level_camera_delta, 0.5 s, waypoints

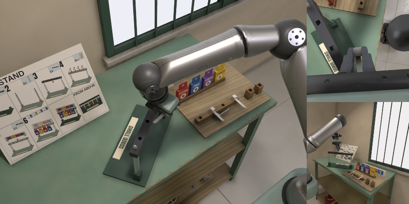R 43 735 592, 26 92 29, 75 0 -66, 15. Camera 980, 0 76 65, 100 0 0

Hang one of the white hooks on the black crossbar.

R447462454500562499486
